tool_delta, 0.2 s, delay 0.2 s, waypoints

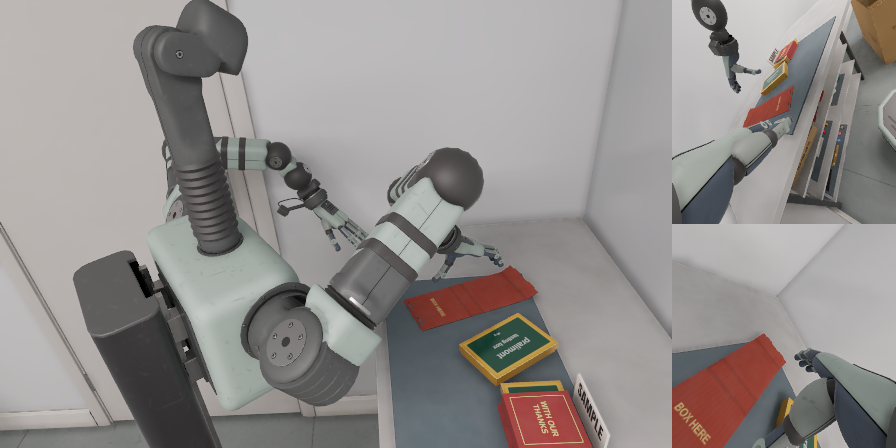R 201 680 834, 1 100 1, 94 -1 33, 81, tips 12 -31 89, 18 110 89, 3 111 91, -11 111 88. L -81 711 1033, 0 100 0, -86 0 51, 40, tips 57 -74 73, 29 -121 81, 4 -132 82, -19 -122 82. Base. Camera 799, -6 53 85, 99 11 0

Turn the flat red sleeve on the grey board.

R526497580500500500500t500500500m500500500r500500500 L504513537500500512501t500500500i500498497m500500500r500498498 B501500500
